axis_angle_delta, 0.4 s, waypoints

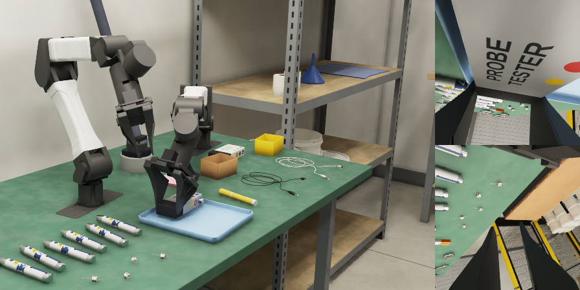R 270 -368 190, 53 -34 -78, 76 61 25, 26. L 283 -285 31, -5 -64 -77, 100 -7 -1, 56. Camera 983 -1456 582, -42 86 -28, 89 45 3

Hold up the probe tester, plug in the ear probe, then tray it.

right position: 0.0 0.0 0.0
left position: 0.0 0.1 -0.5; rotation: 0.98 0.18 -0.06 0.3; gripper: 4.6
